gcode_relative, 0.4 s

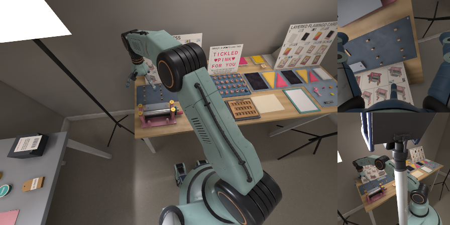R 561 283 137, -7 -1 -100, 77 64 -6, 142, tips 0 -99 135, 86 49 136, -86 50 135. Base. Camera 37 201 694, 47 -7 -88, -14 -99 0

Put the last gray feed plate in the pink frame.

G91 G1 X17.2 Y-10.9 Z-5.2 A-3.0 B1.5 C-31.7 S142.1
